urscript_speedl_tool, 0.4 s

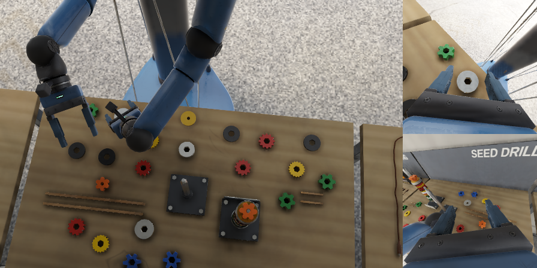R -318 921 282, 32 45 -83, -93 0 -36, 70. L -276 1165 440, -42 67 61, 82 0 57, 74. Base. Camera 1220, -1 95 30, 100 1 0

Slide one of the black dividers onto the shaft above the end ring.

speedl(in_tool([0.000, 0.000, 0.000, 0.00, 0.00, 0.00]), a=5) # right
rq_move(65) # right
speedl(in_tool([-0.035, 0.003, 0.029, 0.42, 0.00, -0.38]), a=5) # left
rq_move(54) # left
set_base([0.000, 0.000, 0.000])
